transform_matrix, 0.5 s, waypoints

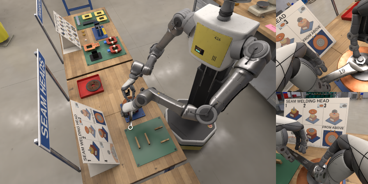R 570 -224 137, 22 54 -81, 93 -37 1, 5, tips 16 34 134, 17 63 134, 7 47 76, -11 44 68. L 642 -150 125, -6 -6 -100, -80 60 1, 26, tips 14 -25 135, 24 -68 135, 6 -68 136, -11 -68 132. Base. Camera 927 370 1121, -35 -49 -80, -75 65 -7
right matrix: 0.292 0.930 0.223 0.570 0.754 -0.367 0.545 -0.224 0.589 0.009 -0.808 0.137; gripper: 0.005; thumb: 0.016 0.034 0.134; index: 0.017 0.063 0.134; middle: 0.007 0.047 0.076; ring: -0.011 0.044 0.068
left matrix: -0.593 -0.803 -0.059 0.642 -0.801 0.596 -0.059 -0.150 0.082 0.013 -0.997 0.125; gripper: 0.026; thumb: 0.014 -0.025 0.135; index: 0.024 -0.068 0.135; middle: 0.006 -0.068 0.136; ring: -0.011 -0.068 0.132
base: 0.000 0.000 0.000

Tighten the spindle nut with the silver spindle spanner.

right matrix: 0.305 0.926 0.221 0.571 0.751 -0.377 0.542 -0.224 0.585 0.001 -0.811 0.132; gripper: 0.002; thumb: 0.016 0.039 0.133; middle: 0.007 0.047 0.074; ring: -0.011 0.044 0.066
left matrix: -0.602 -0.797 -0.052 0.647 -0.794 0.604 -0.064 -0.154 0.083 0.003 -0.997 0.127; gripper: 0.011; thumb: 0.022 -0.060 0.124
